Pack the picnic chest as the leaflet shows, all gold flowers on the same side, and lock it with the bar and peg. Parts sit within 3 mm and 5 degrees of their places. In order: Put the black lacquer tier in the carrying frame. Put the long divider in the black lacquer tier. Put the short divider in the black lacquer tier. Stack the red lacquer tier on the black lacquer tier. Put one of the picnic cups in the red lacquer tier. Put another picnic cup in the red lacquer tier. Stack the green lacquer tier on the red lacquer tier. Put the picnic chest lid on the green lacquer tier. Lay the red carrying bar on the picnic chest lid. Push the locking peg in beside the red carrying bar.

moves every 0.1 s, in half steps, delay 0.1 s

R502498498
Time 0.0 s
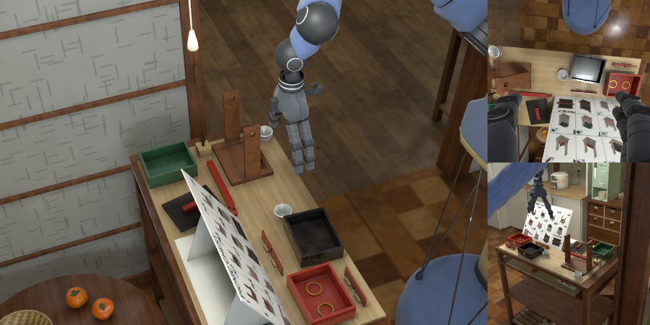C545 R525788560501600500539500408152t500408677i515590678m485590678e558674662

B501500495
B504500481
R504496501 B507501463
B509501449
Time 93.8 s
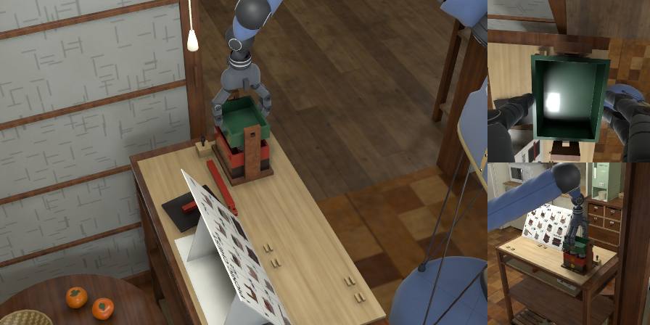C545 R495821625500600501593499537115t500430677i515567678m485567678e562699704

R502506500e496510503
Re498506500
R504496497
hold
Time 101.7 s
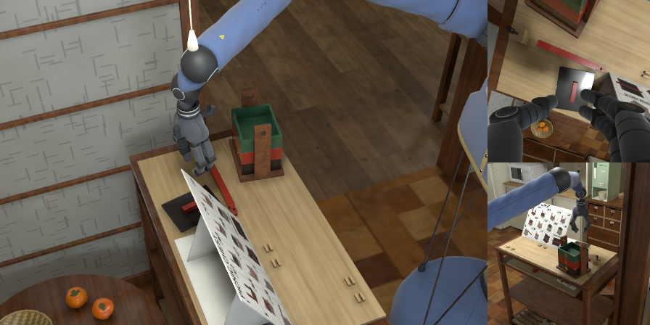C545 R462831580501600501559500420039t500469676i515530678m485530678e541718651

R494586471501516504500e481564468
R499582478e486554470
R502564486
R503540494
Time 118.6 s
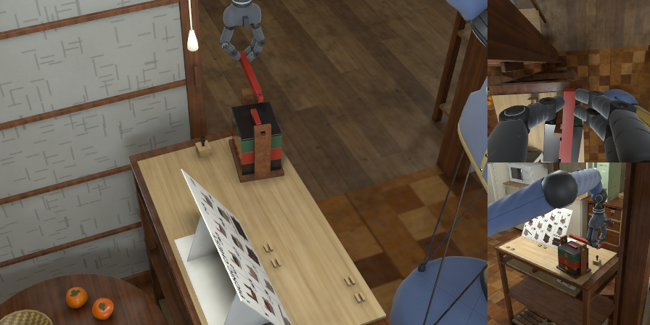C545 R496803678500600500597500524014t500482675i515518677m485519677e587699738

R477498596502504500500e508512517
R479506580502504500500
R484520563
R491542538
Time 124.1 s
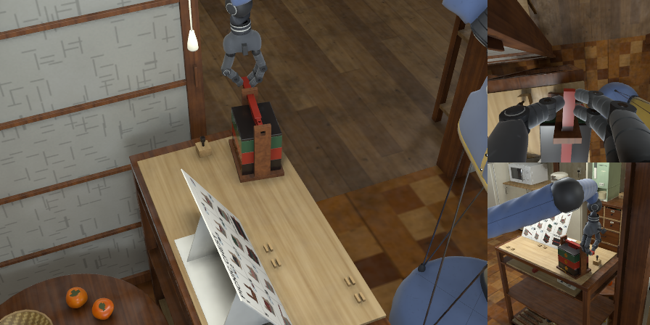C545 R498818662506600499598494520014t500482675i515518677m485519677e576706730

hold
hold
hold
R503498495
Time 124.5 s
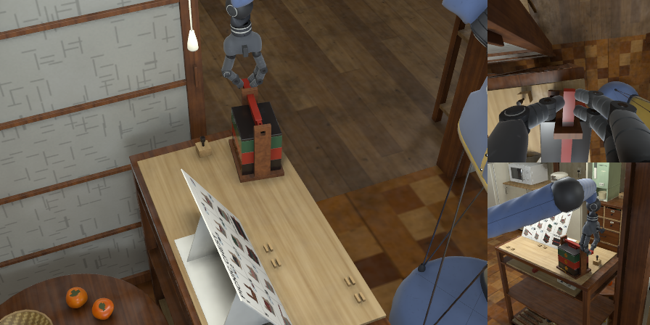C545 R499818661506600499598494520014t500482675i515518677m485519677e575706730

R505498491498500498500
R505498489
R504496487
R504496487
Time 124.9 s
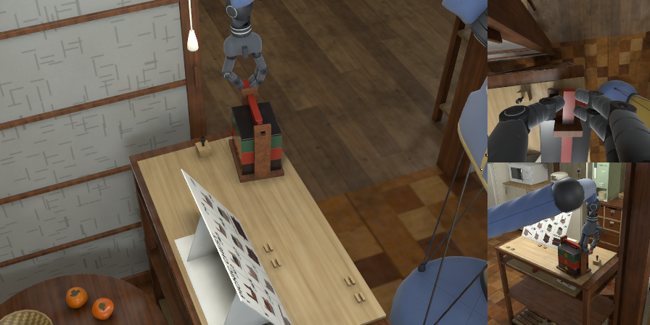C545 R499818659507600498598493520014t500482675i515518677m485519677e575706729

R504496487e495496491
R504496487
R504496487
R505496491
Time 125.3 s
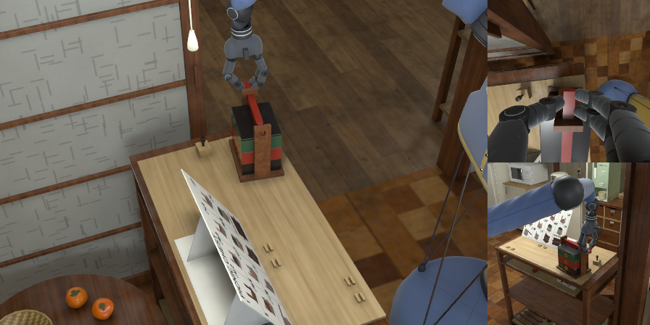C545 R499818657507600498598493520014t500482675i515518677m485519677e574705728

R503496495
hold
hold
Rt500510497i500491497m500492498
Rt500501500i500499500m500499500
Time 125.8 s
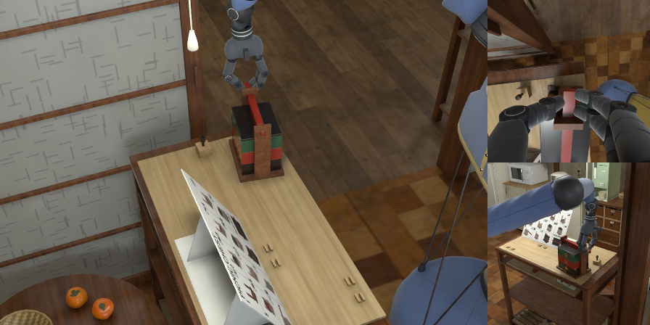C545 R500818656507600498598493520014t500482675i515518677m485519677e574705728

R502498498t500499500i500501500m500501500
Rt500498500i500503500m500503500
Rt500497499i500503499m500503499
Ri500502500
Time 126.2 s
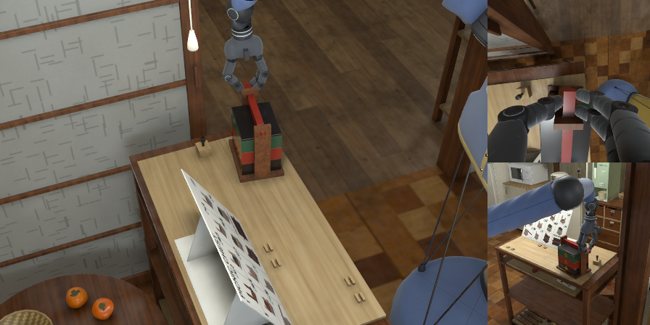C545 R500818656507600498598493520020t500479676i515521677m485522678e574705728

Rt500498500m500502500
Rt500497501i500502501
R503496504503498506500t500497501i500502501m500502501
R502498514506496511500
R499500522504498512500t500498501
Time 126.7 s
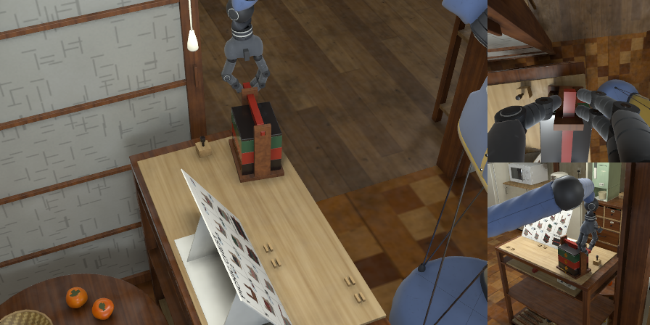C545 R499818657506600499598495520026t500476676i515523678m485524678e575705728

R498500529i500501500
R500498530500500502500
R508496527
R517496520
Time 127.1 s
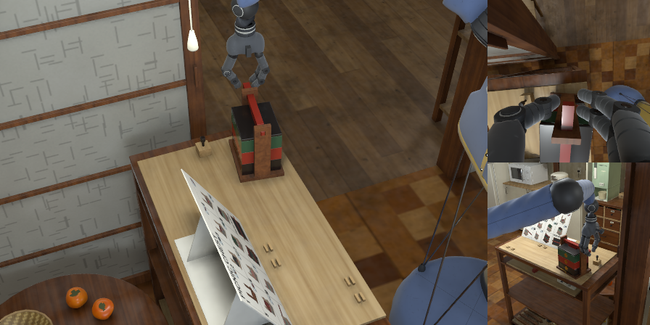C545 R499819663501600500598499521028t500474677i515524678m485524678e578706733

R524496513
R527496504
R522496497
R515498490
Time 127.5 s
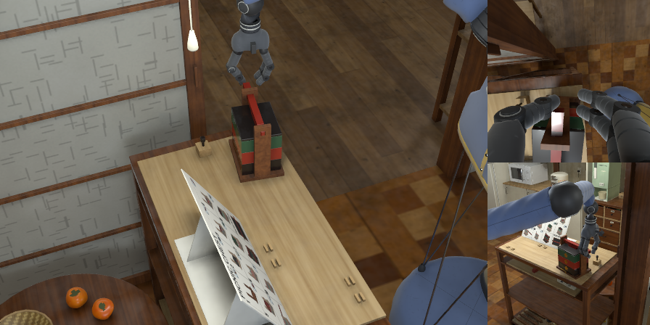C545 R503819667500600500598500521029t500474677i515525678m485524678e582707737

R509498481
R507498477e490496487
R507496477
R507496481
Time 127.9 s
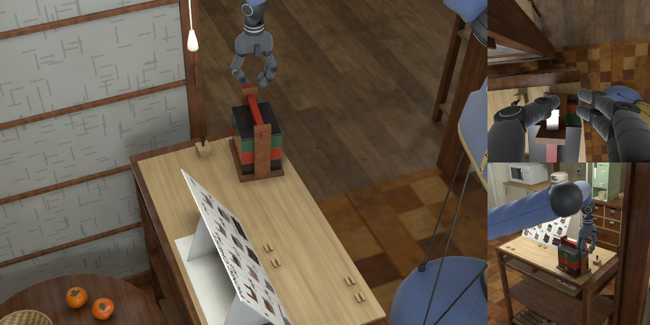C545 R505819663501600501598499521029t500473677i515525678m485524678e581706736

R506496485
R505496489
hold
hold
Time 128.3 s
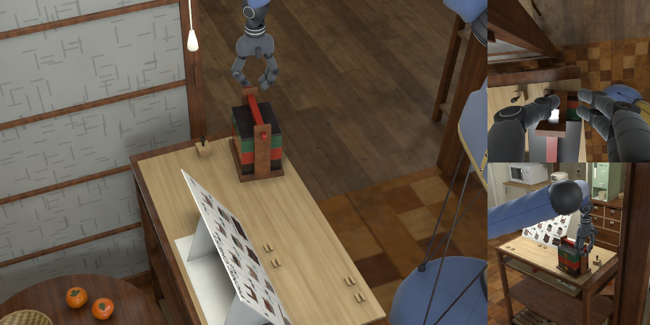C545 R506819660500600500598499521029t500473677i515525678m485524678e580706735

hold
R501494506t500495500i500505500m500505500
R500486512t500494500
R499464510t500496500
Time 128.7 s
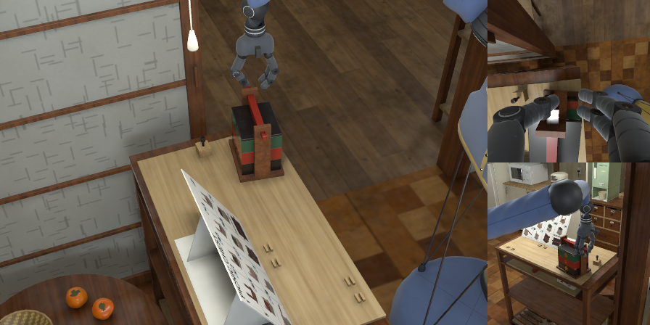C545 R505818662501600500598499521034t500471677i515527678m485527678e580706735

R498440500t500499500
R490434487502496500500t500501500e499468478
R477440477502490498500e490450455
R459456463501486496500e474444431
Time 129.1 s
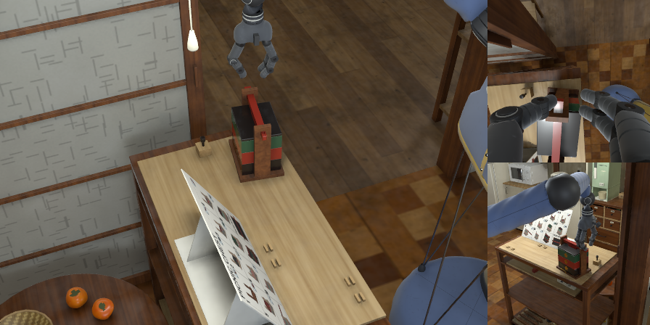C545 R502806660501600501597499525038t500469677i515529678m485529678e581698731

R441472452502484498500e456460417
R430492443503480495500e441484407
R421502438503474495500e431496396
R419508437501472496500e433504392
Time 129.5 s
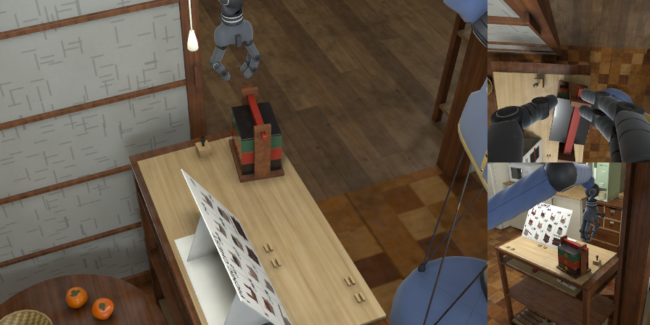C545 R487803649505600503592494540038t500469677i515529678m485529678e570691710

R423510438501472496500
R434522445504474497500
R443536451504476499500
R459552463502480500500
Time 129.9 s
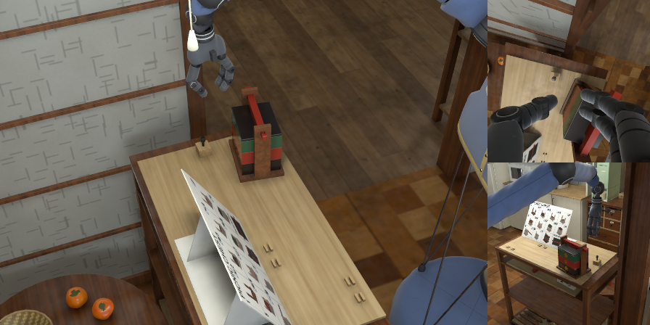C545 R471809637508599506582490557038t500469677i515529678m485529678e557694687

R470568476502482500500
R484584488502484500500
R495596493502488500500
R501596496
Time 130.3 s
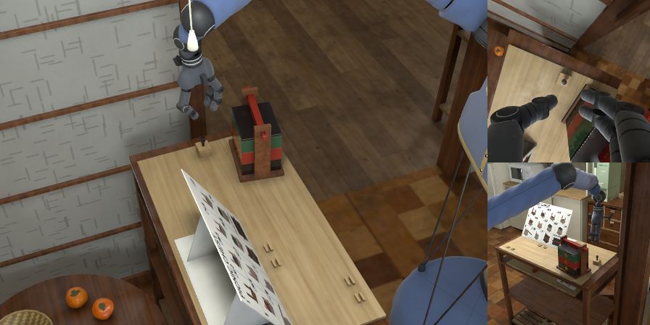C545 R466824633509599508575488565038t500469677i515529678m485529678e551701680

R502588498500498502500
R504564499
R504540497
R504518497
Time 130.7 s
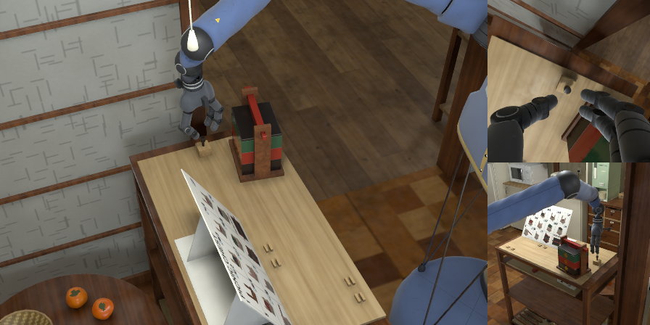C545 R466842633509599509573487567038t500469677i515529678m485529678e547712680

hold
hold
hold
hold
R502514502t500509500i500492500m500492500
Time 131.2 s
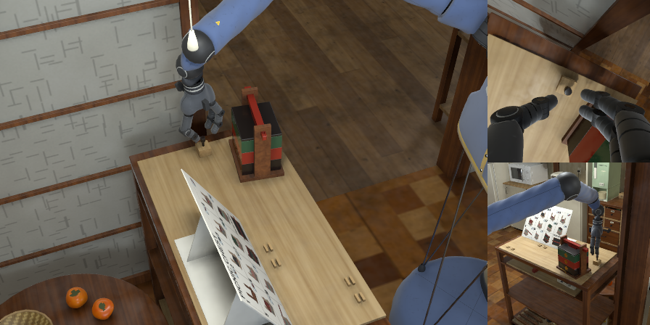C545 R466843633509599508573488567038t500469677i515529678m485529678e546714680

R502530502t500502500i500499500m500499500
R502534502t500505498i500496499m500496499e490536503
R504524499t500506500i500495500m500495500e491538507
R504512499t500504500i500496500m500496500
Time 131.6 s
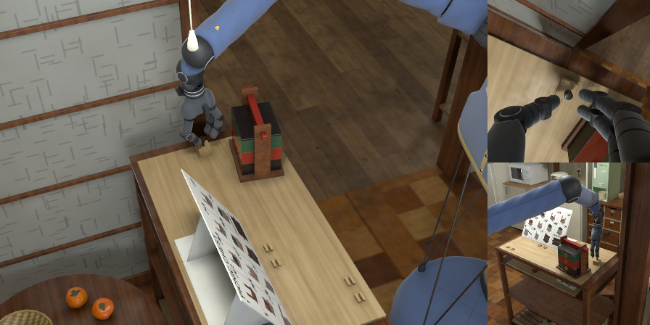C545 R466849633509599508573488567030t500474676i515526678m485526678e545718681

Rt500503501i500496501m500496501
Rt500501500i500500501m500499500
Rt500504499i500497499m500497499
Rt500504500i500495500m500495500
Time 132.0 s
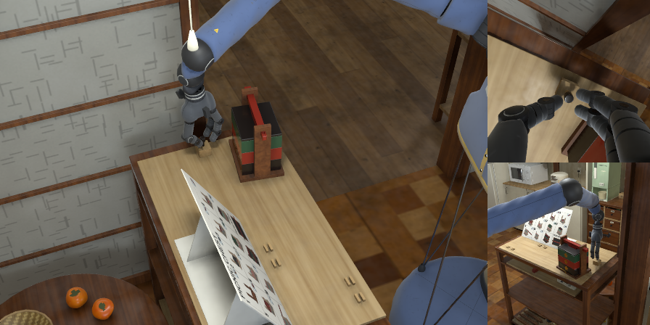C545 R467851633509599508573488567020t500479677i515522679m485521678e545720682

Rt500504500i500495500
Rt500504500i500496500m500496500
Rt500504500i500495500m500495500
Rt500499500i500495500m500495500
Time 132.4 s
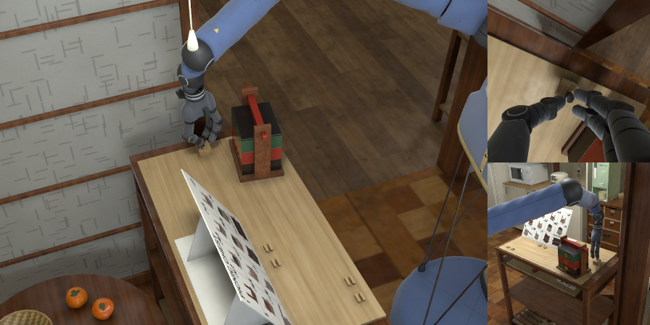C545 R467851634509599508573488567010t500484676i515517678m485516678e545720682

Rt500499500i500500499m500495500
Ri500500499m500495500
Rm500495500
Rt500504499i500496499m500499499
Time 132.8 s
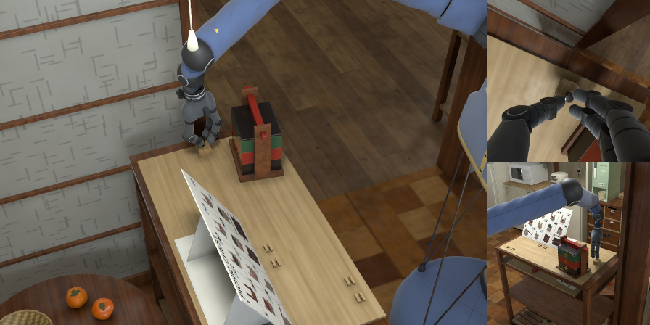C545 R467851634509599508573488567008t500483677i515516678m485510678e545720682

Rt500507497i500493498m500497498
Rt500510496i500491497m500496497
hold
Ri500491497
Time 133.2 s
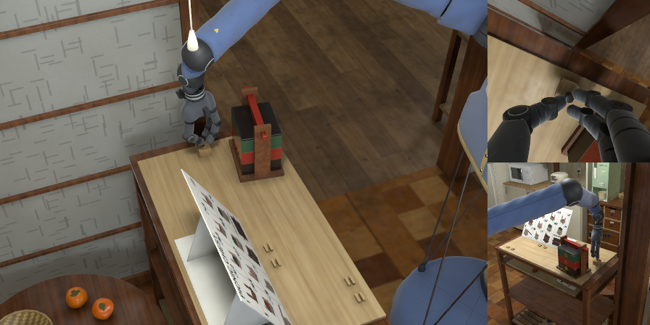C545 R467851634509599508573488567003t500485676i515515678m485507676e545720682

R502494498t500507497
R502488498
R502480500
R504472499
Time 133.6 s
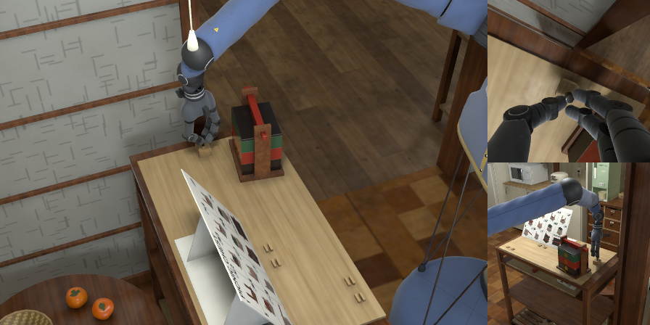C545 R466849634509599508573488567002t500486676i515515678m485505675e545719682

R504464497
R502456498
R504444497
R507434495500496500500
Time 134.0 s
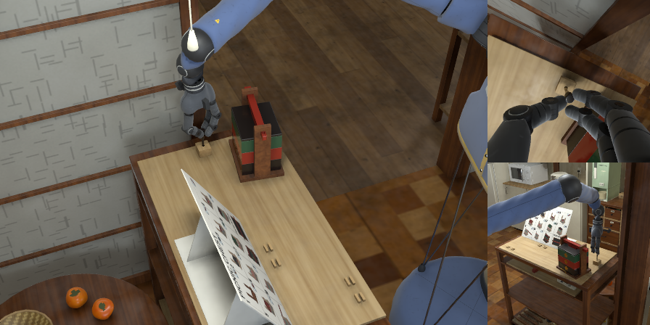C545 R467840633509599508574488567002t500486676i515515678m485505675e547714683

R520424487500486500500
R535416477500478500500
R550416467500468498500e524442497
R561424461500462498500e525438494
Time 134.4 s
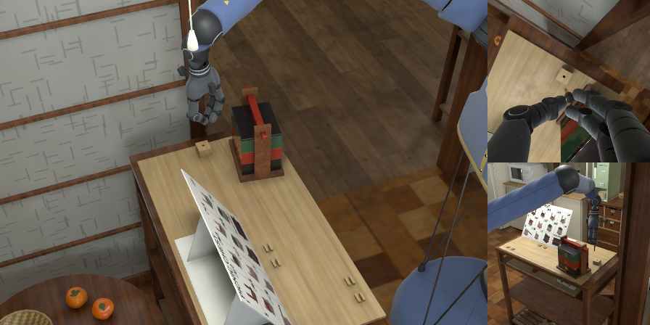C545 R473823629507599509562489578002t500486676i515515678m485505675e552702684

R567428456502456500500
R568432454502454500500
R568432452500452498500
R568432454500450498500
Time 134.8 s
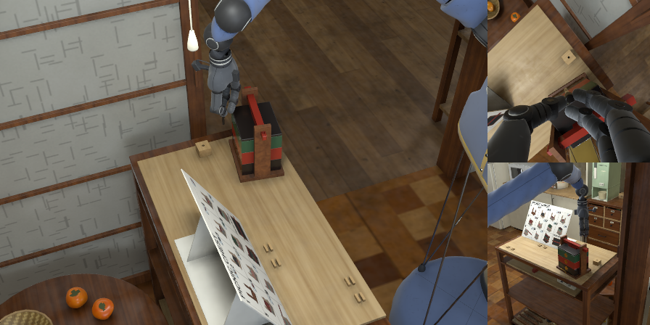C545 R486810621503599511536489593002t500486676i515515678m485505675e558691684

R571432456500452498500
R572432454500454498500
R568436454500458498500
R567444456502464498500t500506498i500490497e531456488
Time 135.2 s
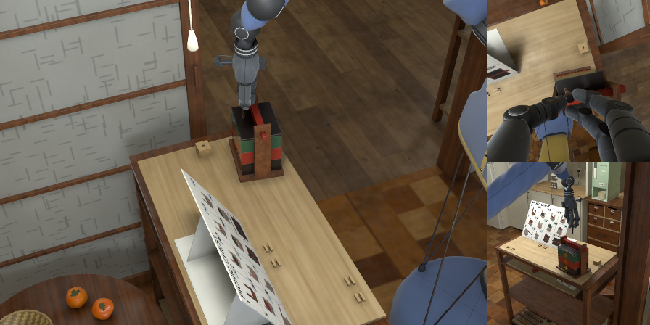C545 R502794610499599511497489599002t500486676i515515678m485505675e568676684

R559464462500474498500e523470489
R548488467500480498500
R531522478500488498500
R518546485500492498500
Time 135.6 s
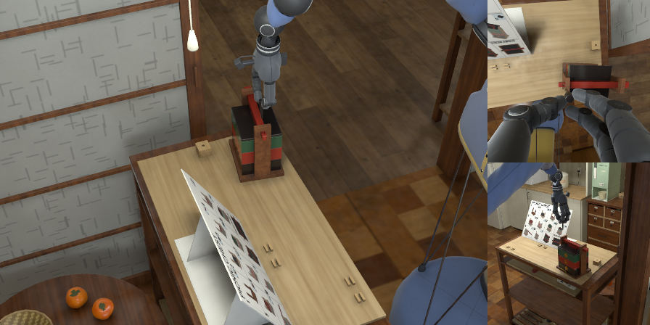C545 R513791604497599511481488597002t500485676i515515678m485505675e571671683

R509550493
R504538497
R502520502
R503510504
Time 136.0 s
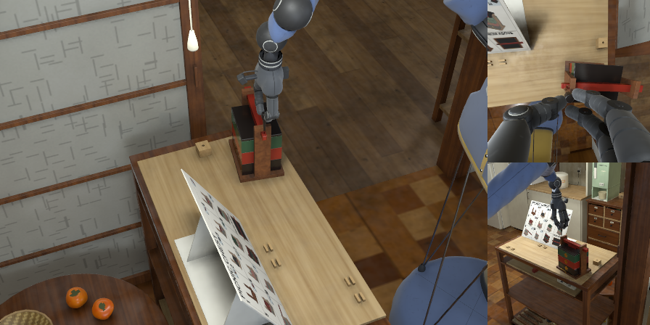C545 R513800603498599511479488597002t500485676i515515678m485505675e568675683

R503506504
R501504504
hold
Rt500507497i500489496m500499500
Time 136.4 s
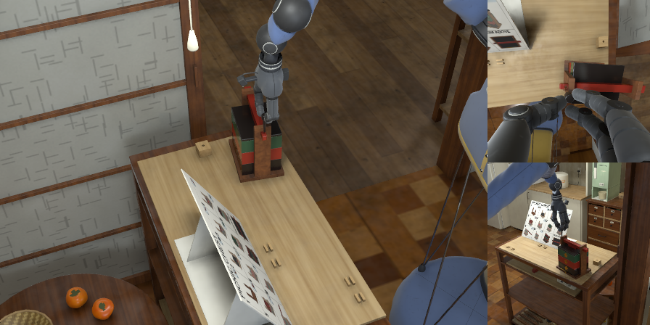C545 R513802604498599511479489597002t500485676i515515678m485505675e567677684

hold
hold
R504500497503500504500
R501502496505500507500
R501502496505500505500
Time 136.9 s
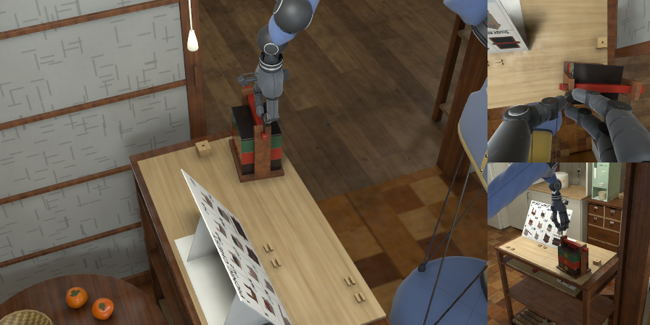C545 R513802604496599512479487597002t500485676i515515678m485504675e567677683

R504502497
R504504497
R502504500
hold
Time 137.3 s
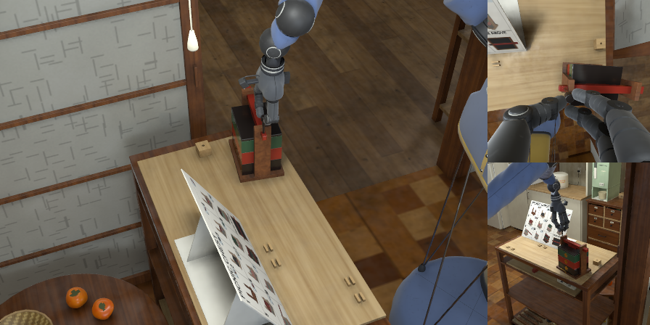C545 R513804604495599514479485597002t500485676i515515678m485504675e567677682

R504498497
hold
hold
R504502497
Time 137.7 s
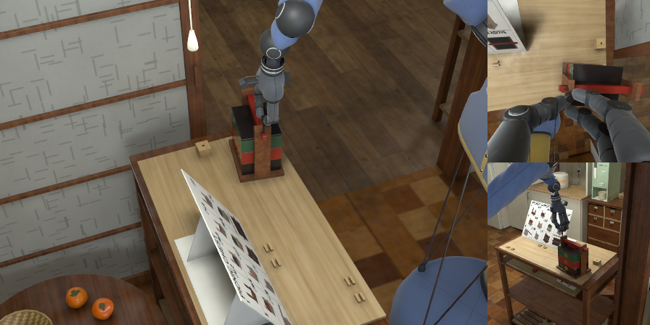C545 R513804604495599514479485597002t500485676i515515678m485504675e567677682

R504510497
R504514497
R502514498
R502514498
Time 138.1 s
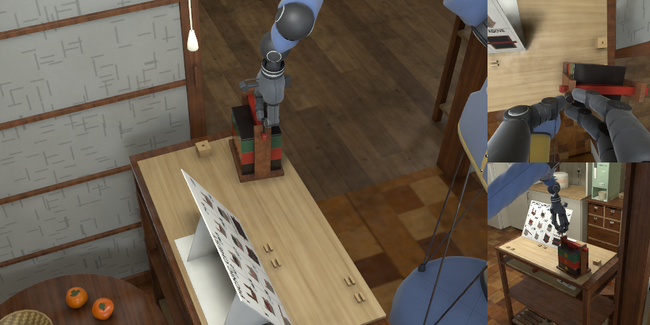C545 R513806604495599514479485597002t500485676i515515678m485504675e566678682

R502512498e493504491
R504508497e495502493
R504504497e494508497
Re494510501
